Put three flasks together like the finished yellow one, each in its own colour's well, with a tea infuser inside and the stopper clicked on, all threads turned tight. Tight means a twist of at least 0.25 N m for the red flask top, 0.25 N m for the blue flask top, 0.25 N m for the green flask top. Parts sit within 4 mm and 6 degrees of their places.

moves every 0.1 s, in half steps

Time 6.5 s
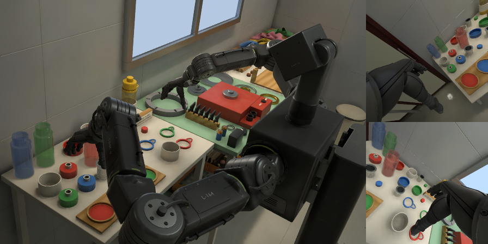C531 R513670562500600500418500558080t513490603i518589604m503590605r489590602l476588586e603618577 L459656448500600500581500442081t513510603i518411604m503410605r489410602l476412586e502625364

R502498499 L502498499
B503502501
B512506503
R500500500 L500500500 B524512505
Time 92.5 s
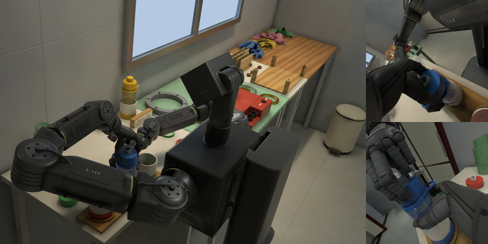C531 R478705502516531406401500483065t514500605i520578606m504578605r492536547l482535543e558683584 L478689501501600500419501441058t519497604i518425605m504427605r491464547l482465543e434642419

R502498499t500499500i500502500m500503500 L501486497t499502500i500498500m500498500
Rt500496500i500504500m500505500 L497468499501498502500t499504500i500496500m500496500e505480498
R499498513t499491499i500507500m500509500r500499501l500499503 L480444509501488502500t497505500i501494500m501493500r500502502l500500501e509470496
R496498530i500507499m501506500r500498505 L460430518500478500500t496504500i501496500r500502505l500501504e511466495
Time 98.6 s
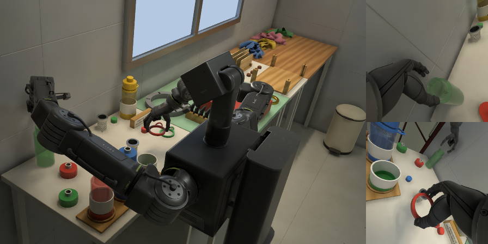C531 R499700560501600501401501485061t513504604i520577605m505578605r491534548l482534543e597662580 L400688537500600500547500412060t513497605i520425605m505424605r491466555l482468550e441638449

R424436403498454501500
R427438399498454501500r500501499l500501499e365512536
R431440395498454501500
R434440391501456502500
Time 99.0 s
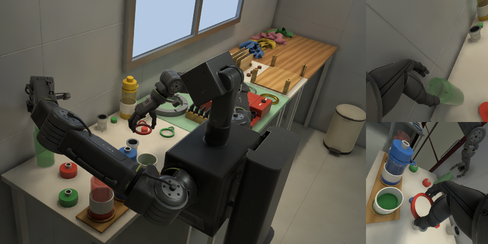C531 R486689543501600500409501458061t513504604i520577605m505578605r492535547l482535543e574664586 L399688537500600500547500412060t513497605i520425605m505424605r491466555l482468550e441638448

R438442390501456502500e357480502
R441444386499454503500e364464490 Le500504504
R444446385498454501500e374450482
R448450383498454501500e372450467
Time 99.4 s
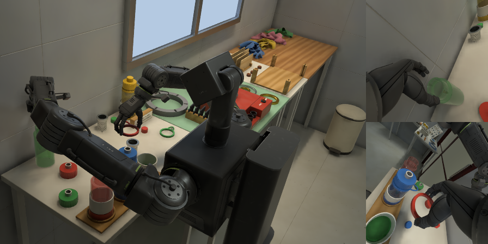C531 R476680523500600500424500435061t513504604i520577605m505578605r492535547l482535543e549659585 L399688537500600500547500412060t513497605i520425605m505424605r491466555l482468550e441638448

R453454379500454500500e377454460
R456460377500452500500e383448449
R459466374498452501500e388456440
R462474375498454501500
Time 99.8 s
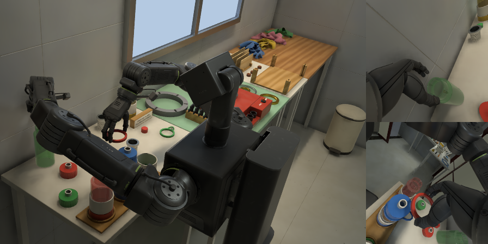C531 R468673502501600501446501416061t513504604i520577605m505578605r492535547l482535543e528650577 L399688537500600500547500412060t513497605i520425605m505424605r491466555l482468550e441638448

R467488372499456503500
R472506377499458503500
R479532393498462501500
R484554415498470501500
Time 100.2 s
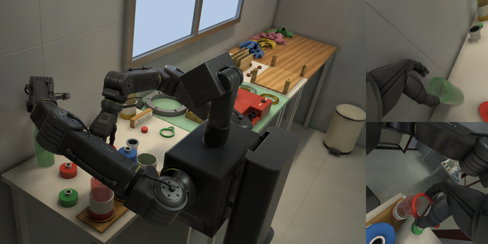C531 R463675481501600501469501405061t513504604i520577605m505578605r492535547l482535543e510649563 L399688537500600500547500412060t513497605i520425605m505424605r491466555l482468550e441638448

R492562447498482501500
R499556472e483528486
R502536490498496501500
hold
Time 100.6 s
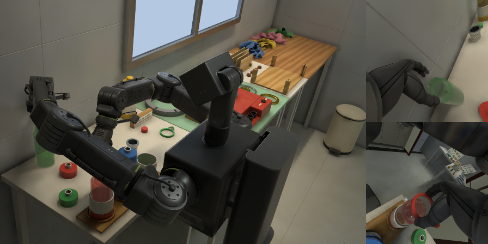C531 R462684476501600500475500403061t513504604i520577605m505578605r492535547l482535543e505654559 L399688537500600500547500412060t513497605i520425605m505424605r491466555l482468550e441638448

R503504501
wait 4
R503500501
hold
hold
hold
R505500498
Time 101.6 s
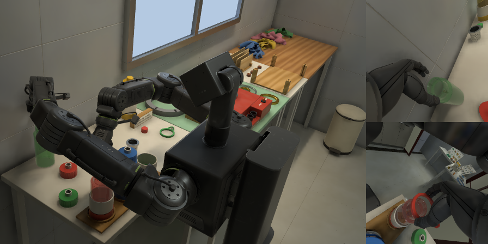C531 R462684476500600500475500403061t513504604i520577605m505578605r492535547l482535543e506655560 L399688537500600500547500412060t513497605i520425605m505424605r491466555l482468550e441638448

R508504499
R506510499
R504516500
R504520498
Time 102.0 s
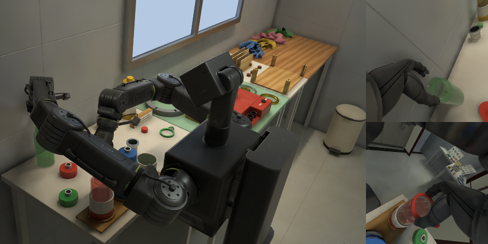C531 R463686476500600500475500403061t513504604i520577605m505578605r492535547l482535543e506656560 L399688537500600500547500412060t513497605i520425605m505424605r491466555l482468550e441638448

R504524498
R502536499
R502544499 L504502498
R502538499 L504518498
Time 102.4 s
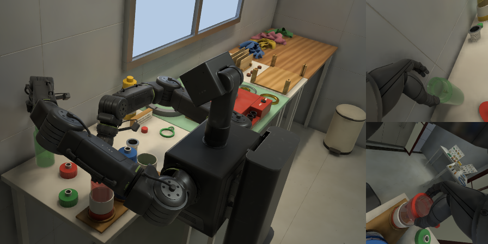C531 R463692476500600500475500403061t513504604i520577605m505578605r492535547l482535543e506659561 L399688537500600500547500412060t513497605i520425605m505424605r491466555l482468550e441638448

R503524501t501516500i499492501m500493500r500501500 L501536497
Rt500505500i500497500m500498500 L501544497
R502506499t500499500i500501500m500501500r500499500 L501542497t500498500i500504500m500503500
Rt500499500i500501500m500501500r500499500 L504528498t500492500i500509500m500508500
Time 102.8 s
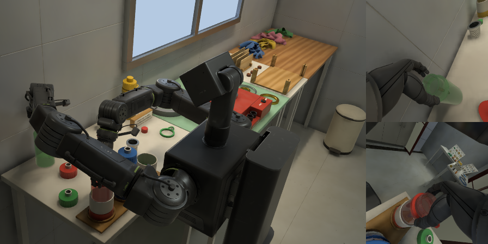C531 R463695476500600500475500403063t513502604i520578605m505578605r492535547l482535543e506661561 L399695537500600500547500412059t513497605i520426605m505425605r491466555l482468550e440641448

R502498499t500499500i500502500m500502500 Lt500489500i500513500m500512500
R503482501t500498500i500502500m500502500 L504504498t500489500i500505500m500511500
R504462505501502502500t500494500i500505500m500505500r500500501l500500501 Lt500501500i500501500m500499500
R509436516501508502500t500492500i500506500m500506500r500500503l500499503e515458513 Lt501493500i500503500m500501500
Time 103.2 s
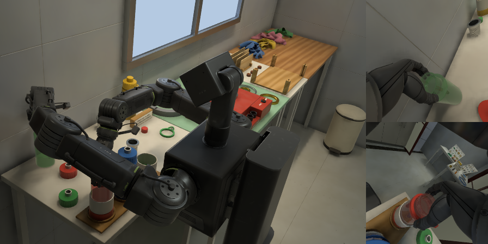C531 R463692476500600500475500403070t513499604i520581605m505581605r492535547l482535543e506660561 L399697537500600500547500412048t512492605i520432605m505432606r491466555l482468550e440642448

R515418533500512500500t500495500i500503500m500503500r500499503l500498505 L504498498t501486499i499507500m500505499r500500498l501500498
R524418553500520500500r500499505l500499503 L508482499t501480497i499509499m500509498
R531430574500526500500 L517462499i499509499r500500498
R540452594500536500500r500500503l501500501 L542436497t501481497i499511498m500510497r500500498l501500498
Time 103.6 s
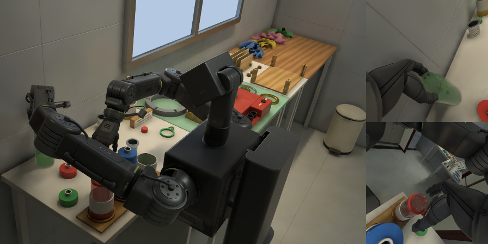C531 R466679485500600500465500406078t513494604i520584605m505585605r492534552l481533547e513652567 L400694537500600500547500412046t513490605i520432605m505432605r491466553l482467548e440640448

R546468609500540500500r500500503 L573420492r500500498e515434476
R550486618500544500500r500500502l500500501 L602420488m500509498r500500498l500500498e523420468
R550498622501544497500l500500501 L616430486r500500498l500500498e530418469
R550510622501546497500l500500501 L627444485e534422474
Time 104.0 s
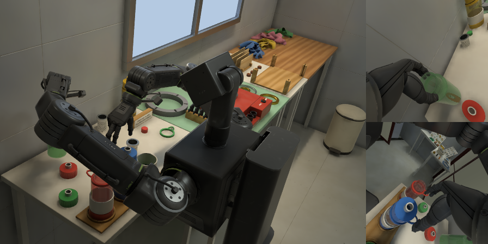C531 R474675505499600500442499418078t513494604i520584605m505585605r492534555l482533548e532651579 L415682535499600500547501412045t513491605i520433605m506433605r492466551l482467546e444627442

R547520621501546497500l500500501 L631454484r500500498l500499498e539428478
R547526621502546499500l500500501 L633460485e541432484
R547530621502544499500 L635464484e545436489
R548534619502544499500l501500501 L637468483r500499498l500499499e550440493
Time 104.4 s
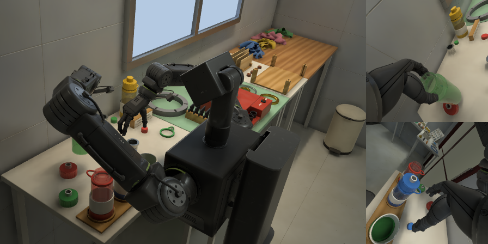C531 R482679526500600500422499437078t513494604i520584605m505585605r492534555l482533549e556654586 L437674533499600500547501412045t513491605i520433605m506433605r492466549l482467544e451614438

R547536617502544499500 L639472482e553444496
R547538617502544499500 L637476483e553450501
R545540616502544499500 L637478483e541464504
R545542616502544499500 L637480483
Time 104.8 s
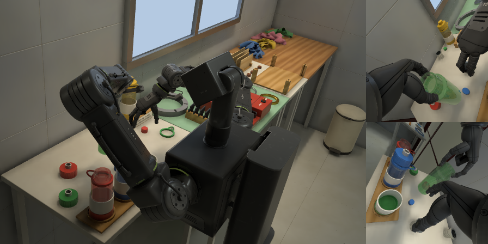C531 R490686547500600500408499460078t513494604i520584605m505585605r492534555l482533550e578659586 L461670531499600500547501412045t513491605i520433605m506433605r492465547l482466543e461604438

R544544614502544499500 L637482483
R545546616502544499500 L636486481r500499499l500499500
R546546613502542499500 L632496483
R546548613502542499500 L605508486e531488526
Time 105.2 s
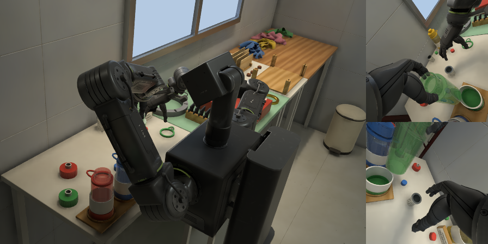C531 R498694568500600499401500486078t513494604i520584605m505585605r492534555l483533550e593661581 L485668528499600500548500412045t513491605i520433605m506433605r492465547l482465543e470599440

R543552612502542499500 L572516490e514500527
R542556610502542499500 L536514493e501504517
R542558608502542499500
R543564606502540499500
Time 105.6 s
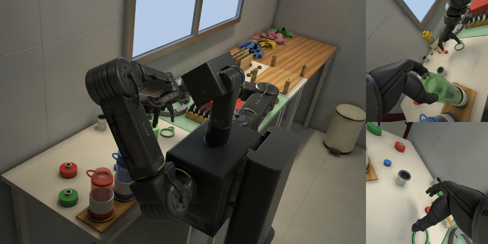C531 R505704588500600499401500511078t513494604i520584605m505585605r492534555l483533550e602661577 L494670527500600500547500412045t513491605i520433605m506433605r492465547l482465543e472598444

R541570602502538499500
R536578591503534501500
R530584578503530501500
R522576554502522499500
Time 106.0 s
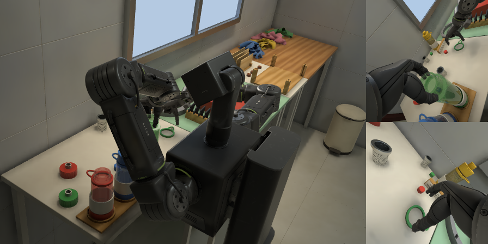C531 R512717605500600500405500532078t513494604i520584605m505585605r492534555l482533550e604661576 L494670527500600500547500412045t513491605i520433605m506433605r492465547l482465543e472598444

R511560530
R504536509
R501516502
hold
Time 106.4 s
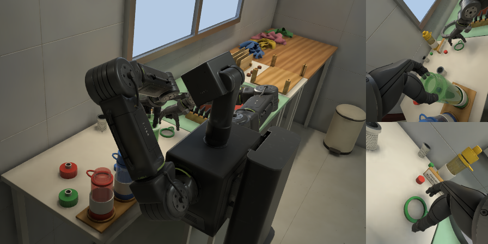C531 R513725609500600500407500537078t513494604i520584605m505585605r492534555l483533550e603662577 L494670527500600500547500412045t513491605i520433605m506433605r492465547l482465543e472598444

hold
hold
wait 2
R498498495
hold
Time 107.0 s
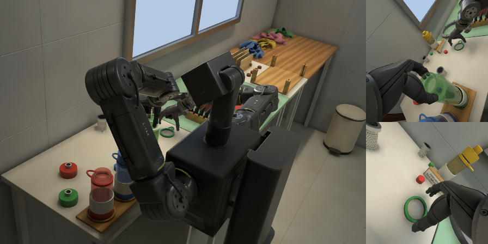C531 R513725609500600500407500537078t513494604i520584605m505585605r492534555l483533550e603662577 L494670527500600500547500412045t513491605i520433605m506433605r492465547l482465543e472598444

hold
hold
hold
L502506499501500497500
L500514500
